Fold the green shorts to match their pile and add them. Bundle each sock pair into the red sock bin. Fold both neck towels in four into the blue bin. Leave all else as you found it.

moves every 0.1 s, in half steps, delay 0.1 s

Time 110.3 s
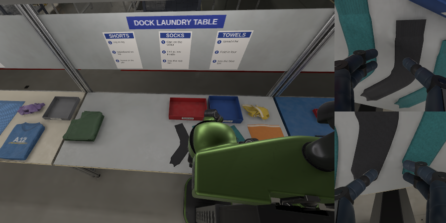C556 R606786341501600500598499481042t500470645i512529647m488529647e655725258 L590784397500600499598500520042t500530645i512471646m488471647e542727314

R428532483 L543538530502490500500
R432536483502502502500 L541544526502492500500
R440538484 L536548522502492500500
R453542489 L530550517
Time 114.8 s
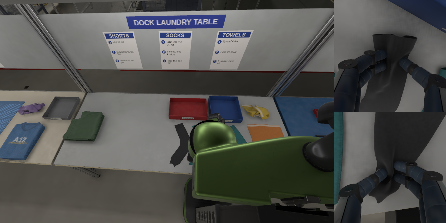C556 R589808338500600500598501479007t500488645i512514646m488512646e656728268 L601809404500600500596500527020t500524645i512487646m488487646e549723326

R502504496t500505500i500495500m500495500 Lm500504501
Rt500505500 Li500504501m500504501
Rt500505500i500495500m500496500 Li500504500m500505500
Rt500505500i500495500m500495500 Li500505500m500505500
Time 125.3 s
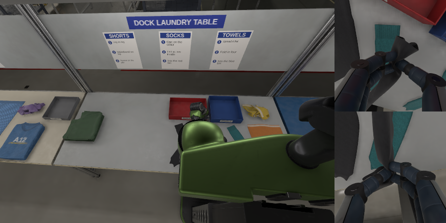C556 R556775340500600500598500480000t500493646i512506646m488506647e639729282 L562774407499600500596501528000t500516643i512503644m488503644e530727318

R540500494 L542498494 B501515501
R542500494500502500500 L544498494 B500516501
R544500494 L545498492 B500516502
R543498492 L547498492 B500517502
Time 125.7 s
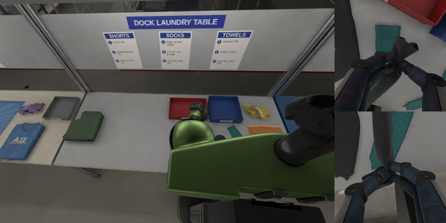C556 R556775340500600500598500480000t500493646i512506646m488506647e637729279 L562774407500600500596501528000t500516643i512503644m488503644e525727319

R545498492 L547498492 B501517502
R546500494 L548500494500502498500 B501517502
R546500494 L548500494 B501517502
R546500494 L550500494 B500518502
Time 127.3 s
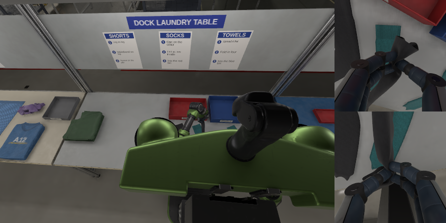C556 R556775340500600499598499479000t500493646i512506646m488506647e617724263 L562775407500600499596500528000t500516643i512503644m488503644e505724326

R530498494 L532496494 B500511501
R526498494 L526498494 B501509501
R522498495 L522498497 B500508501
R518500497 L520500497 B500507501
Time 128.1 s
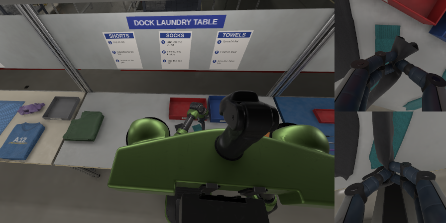C556 R556775340500600500598499480000t500493646i512506646m488506647e610722259 L562774407500600500596500528000t500516643i512503644m488503644e501723328

hold
hold
hold
hold
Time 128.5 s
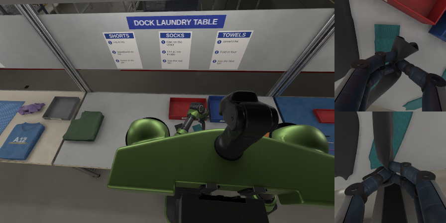C556 R556775340501600499598499480000t500493646i512506646m488506647e610722258 L563774407500600500596500528000t500516643i512503644m488503644e501723328

hold
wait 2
R476502500 L482502499
R454506501 L464506500
R438510502 L450512501
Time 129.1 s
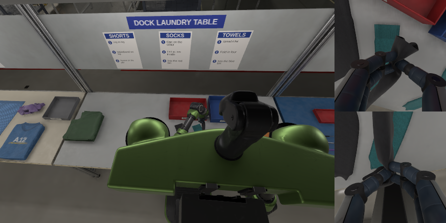C556 R555775340501600499598499480000t500493646i512506646m488506647e611723261 L562774407500600500596500528000t500516643i512503644m488503644e501724327

R432512504502502502500 L444514504
R432518502 L444518502
R434520502 L446520501
R438524502 L446526501
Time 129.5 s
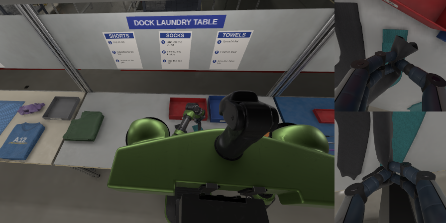C556 R544777341500600500598500479000t500493646i512506646m488506647e612725268 L553777408500600500596500528000t500516643i512503644m488503644e497725325

R440526502 L446528501
R442532502 L446534501
R442540502 L444540502
R444546502 L444548502
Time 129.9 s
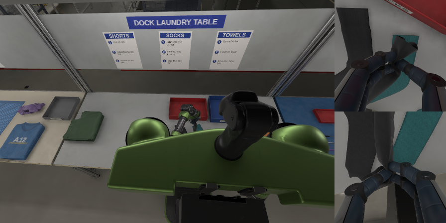C556 R535782341500600500598500479000t500493646i512506646m488506647e610727275 L544782408500600500596500528000t500516643i512503644m488503644e494726323

R446552501 L446550503
R448554501 L448552501
R450554501 L448552501
R452548501 L450550501
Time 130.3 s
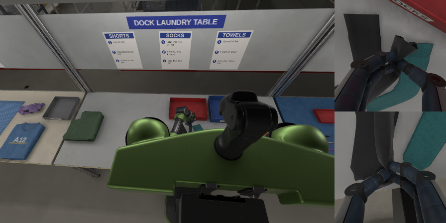C556 R527789342500600500598500479000t500493646i512506646m488506647e607728280 L537789409500600500596500528000t500516643i512503644m488503644e492726322

R454544501 L452544501
R456540501 L454540501
R456536501 L458536501
R458534501 L460534501
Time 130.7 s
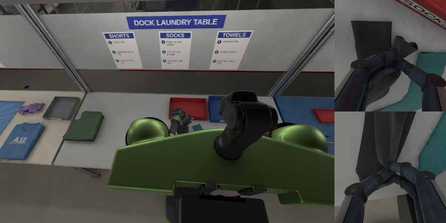C556 R518798343500600500598500479000t500493645i512506646m488506647e601729286 L528798409500600500596500528000t500516643i512503644m488503644e490726322

R460532501 L460532501
R462530500 L462530500
R466526500 L464526500
R476518500 L476518502
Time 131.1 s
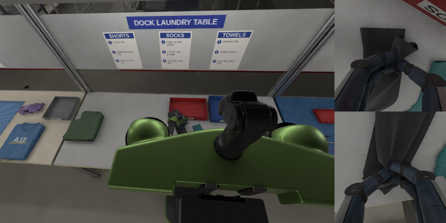C556 R512804343500600500598500479000t500493645i512506646m488506647e596729290 L521803410500600500596500528000t500516643i512503644m488503644e489726323

hold
hold
hold
hold
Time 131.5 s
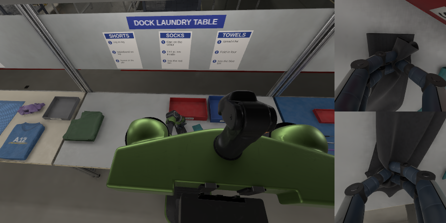C556 R509805343500600500598500479000t500493645i512506646m488506647e595729291 L519805410500600500596500528000t500516643i512503644m488503644e488726323

L500498498
L500500498
R500504498 L500504498
R502508498 L502508496500502500500
R502510498 L502512498
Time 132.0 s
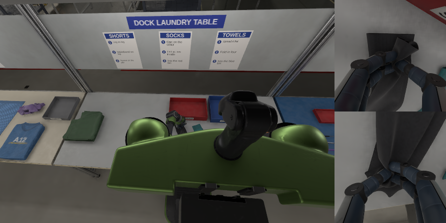C556 R509806343500600500598500479000t500493645i512506646m488506647e595729291 L519806410500600500596500528000t500516643i512503644m488503644e488726323

R502510498 L502512498
R502508498 L502508498
hold
hold
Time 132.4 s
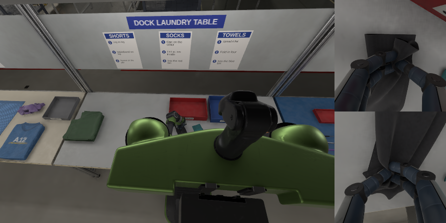C556 R509807343500600500598500479000t500494645i512506646m488506647e595729291 L519808410500600500596500527000t500516643i512503644m488503644e488726324

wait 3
Rt500521487i500485492m500484491 Lt500484493i500509494m500509494
Rt500503496i500501498m500501497 Lt500497499i500492501m500492501
Rt500480500i500520500m500519500 Lt500512502i500472503m500473503
Rt500477501i500521501m500524501 Lt500518503i500467503m500468503
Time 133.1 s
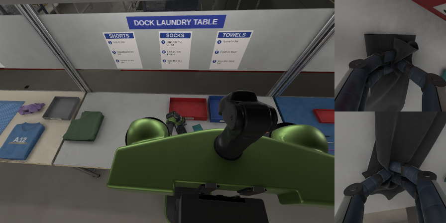C556 R510807343500600500598500479002t500491644i512511645m488510645e595729291 L519808410500600500596500527006t500517643i512494645m488495645e488726324

Rt500472501i500525501m500525501 Lt500518503i500472502m500473502
Rt500483500i500514500m500516500 Lt500510501i500485500m500484500
Rt500489500i500509500m500511500
Rt500497500i500505500m500504500 Lt500501500
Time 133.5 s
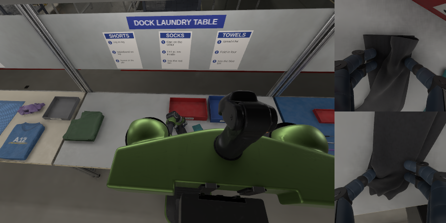C556 R510808343500600500598500479052t500464645i512533646m488534646e595729291 L519808410500600500596500527049t500534646i512467647m488468647e488726324

Rt500501500i500502500m500499500
Rt500504500i500497500m500496500
Rt500510499i500492499m500492499
Rt500515497i500487498m500488498
Rt500511498
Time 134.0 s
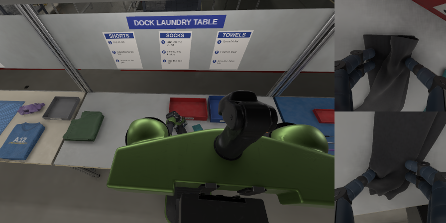C556 R510808343500600500598500479047t500467645i512531646m488532646e595729291 L519808410500600500596500527051t500535646i512467647m488467647e488726324

hold
Rt500501501i500497501m500497501
Rt500499501i500499501m500499501
Ri500500501m500500501
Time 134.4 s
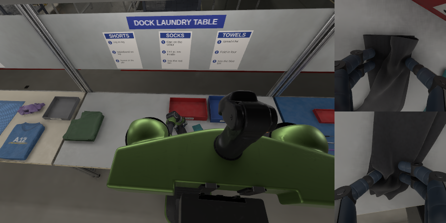C556 R510808343500600500598500479027t500477644i512521645m488522646e595729291 L519808410500600500596500527051t500535646i512467647m488467647e488726324

Rt500499501
Rt500499501
Rt500499501i500500501
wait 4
R500472498 L500472500
R500446498498500500500 L498444500
R502428498 L496426500
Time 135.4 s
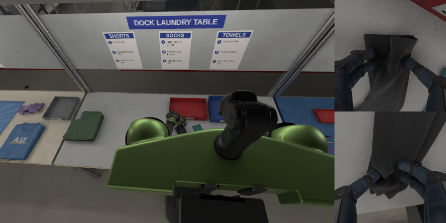C556 R510806343500600500598500479029t500476645i512521647m488522646e595729291 L519806410500600500596500527051t500535646i512467647m488467647e488726324

R506430498500502500500t500496500i500505500m500504501 L492426499
R518438495500504500500t500490500i500512500m500511501 L482430501
R534444492500506500500i500511500 L472434506
R551450487500510500500m500507500 L456438509
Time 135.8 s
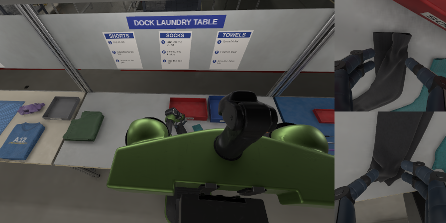C556 R511795343500600500598500478042t500470645i512528647m488529647e597729289 L517794410500600500596500527051t500535646i512467646m488467647e488727321

R567456484500512498500 L441444510
R583464479500516498500 L427448511
R589470478500516498500 L421456511
R569482482500512500500 L438468508
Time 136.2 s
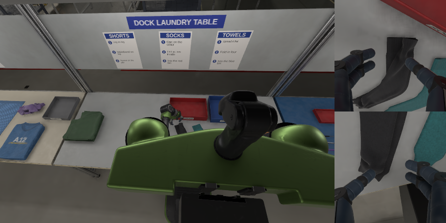C556 R524787340500600500595500470050t500466645i512533647m488533647e608728281 L506784413501600500596499527051t500535646i512467646m488467647e485727321

hold
R514496495 L488494501498500502500
hold
hold
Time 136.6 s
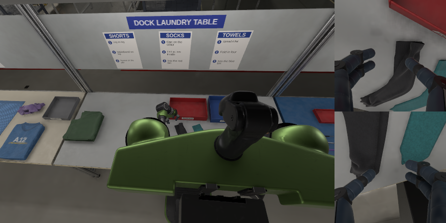C556 R529786339500600500595500467050t500466645i512533647m488533647e611727277 L502782413500600500596500527051t500535646i512467646m488467647e484726323

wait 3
L502498498
L502498498
hold
hold
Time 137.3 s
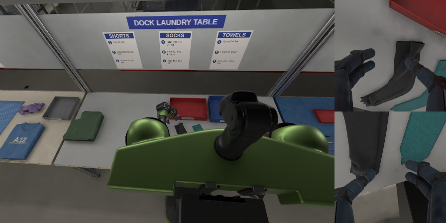C556 R529786339500600500595500467050t500466645i512533647m488533647e611727277 L502782413500600499596500527051t500535646i512467646m488467647e484726323

R499500510500486500500m500499500 L494500496500510502500t500499500
R497500520500472500500t500504499i500497499m500496499 L486502493500522506500t500495499i500503500m500503500
R496500530500460500500t500502500i500498500m500498500 L477504491499530508500t500498500i500502500m500502500
R496502532500456500500t500505499i500496499m500496499 L475504492499534510500t500495499i500504499m500505499
R496502534500454500500t500500501i500499500m500500501 L475504492499534510500t500501500i500501500m500501500
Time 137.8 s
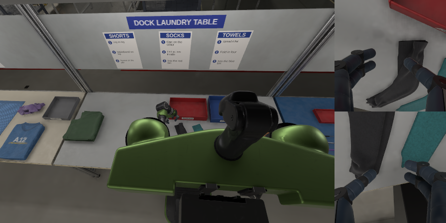C556 R528786341500600499598500479046t500468645i512532646m488531646e608728278 L500783413497600500598503518046t500532645i512468647m488468647e484726323

R496502532500454500500m500501500 L475504492499534510500t500501500
R498502530502456500500i500501501 L477504491501534510500
R498504528500456500500 L477504491501534510500
R498504528500458500500 L475504492501536510500
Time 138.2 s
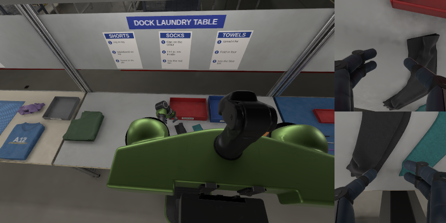C556 R528787347500600500600500504046t500468646i512531646m488531647e602729283 L496784412492600500600508499045t500532645i512469646m488469647e484726325

R498504528500458500500 L475506492501536510500
R498506526500458500500 L475506492501534510500
R496506524500458500500 L477506491503534510500
R498506524500458500500 L477504491503534510500
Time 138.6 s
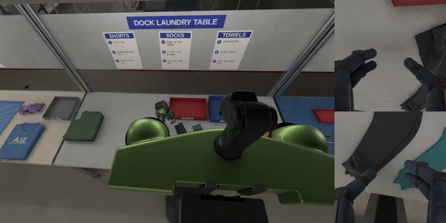C556 R527788352500600500595500531046t500468646i512531647m488531646e596729290 L491785411486599504596514477046t500532645i512469646m488469647e484725326

R497506522500458500500 L477504489503534510500
R497508522500460500500 L475504490503534510500
R497508520500460500500 L475506490505534510500
R497510518500460500500 L475506490505536510500
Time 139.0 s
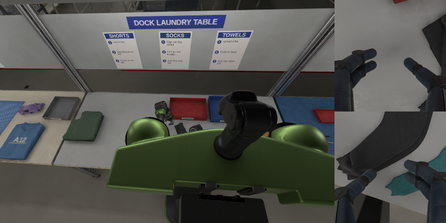C556 R527789356500600500585500552046t500468646i512531647m488531646e591729296 L487786410482598509589520459046t500532645i512469646m488469647e484726325

R497510518500460500500 L475504490505536510500
R497510516500462500500 L477504491505536510500
R497510516500462500500 L477504491506534508500
R499510514500462500500 L477504489506534508500
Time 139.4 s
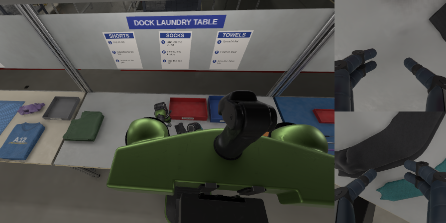C556 R526791359500600500572500570046t500468646i512531647m488531646e587729302 L483787409480597515578526443046t500532645i512469646m488469647e483726323

R499512514500462500500 L475504490506534508500
R499516514500464500500 L475504490506534508500
R499522512500464500500 L475504490506534508500
R497528512500464500500 L475506490506534508500
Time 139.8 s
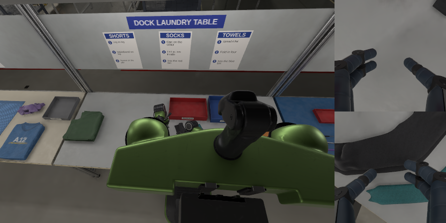C556 R526793362500600500555500583046t500468646i512531647m488531646e584728307 L479788408480595523565531430046t500532645i512469646m488469647e483727320

R497534510500464500500 L475506490508534507500
R497538510500466500500 L475506490508536507500
R499542508500466498500 L475504490508536505500
R499544508502468500500 L475504490508536505500
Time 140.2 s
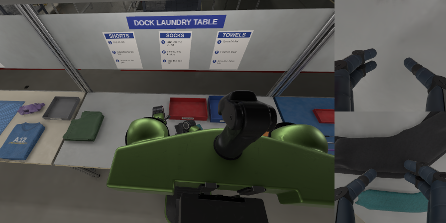C556 R525798364500600500540500592046t500468646i512531647m488531646e581727311 L475789407481593530551536422046t500532645i512469646m488469647e483728317

R498542506500468500500 L477504489508532505500
R500530502500478500500 L484502493506522504500
hold
hold
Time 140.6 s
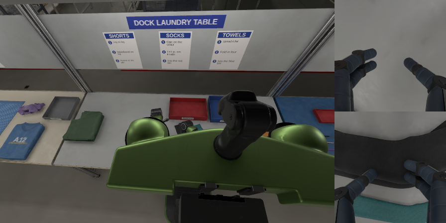C556 R525805365500600500522500597046t500468646i512531647m488531646e577725316 L471790405485591538534540415046t500532645i512469646m488469647e483728313

hold
hold
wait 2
R502502498
R502504498
